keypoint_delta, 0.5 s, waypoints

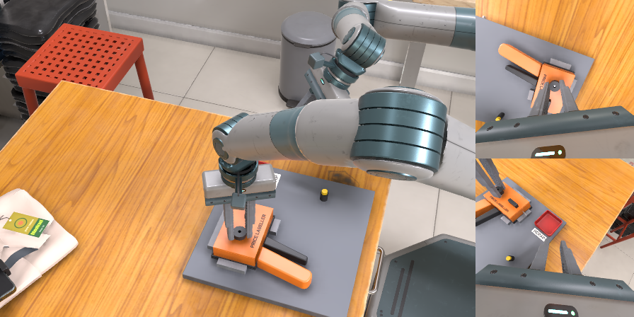R 102 902 933, -55 83 -13, -24 0 97, 28. L -11 934 691, 0 100 0, -99 0 -15, 25. Camera 1006, -1 72 69, 100 2 0

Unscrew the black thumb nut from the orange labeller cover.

R500500500 L500500500490500501512500500
